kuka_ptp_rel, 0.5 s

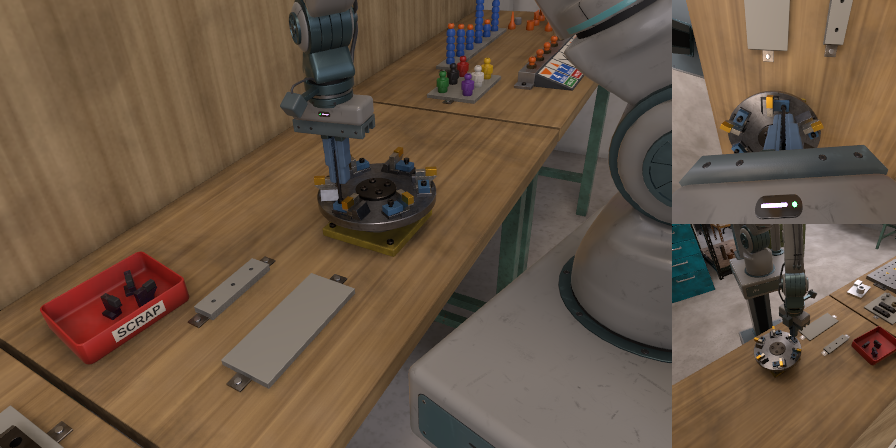R joints -16 35 -22 114 21 36 47, 519 -15 134, -1 0 -100, 93 38 -1, 4. Torso joints 579. Base. Camera -51 444 525, 66 -51 -55, -66 -75 -10

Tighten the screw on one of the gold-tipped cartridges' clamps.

PTP_REL {A1 -4.28, A2 0.93, A3 -5.31, A4 0.47, A5 4.95, A6 0.75, A7 16.91}
GRIP(0.0)
